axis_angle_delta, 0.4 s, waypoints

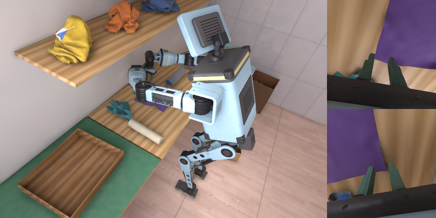R 619 -126 53, -3 0 -100, 99 13 -3, 29. L 593 72 51, -4 1 -100, -99 -13 4, 29. Base. Camera -139 1115 1149, 31 -65 -69, -85 -51 10

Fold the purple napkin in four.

right position: -0.1 -0.1 -0.3; rotation: 0.98 0.17 0.02 0.3
left position: 0.0 0.0 -0.4; rotation: 0.15 -0.75 -0.64 0.6
base: 0.0 0.0 0.0
